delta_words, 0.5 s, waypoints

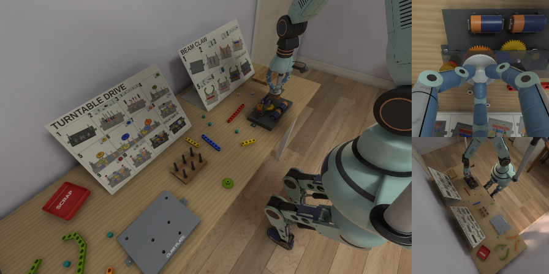R 276 526 718, 0 100 0, -94 0 -33, 15, tips 0 -16 146, 13 8 147, -13 7 146. Base. Camera 1355, -5 76 65, 100 6 0

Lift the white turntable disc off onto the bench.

R left 3 up 24 away 15 cw 8 close 3t500522487i472483479m527484480 B500500500
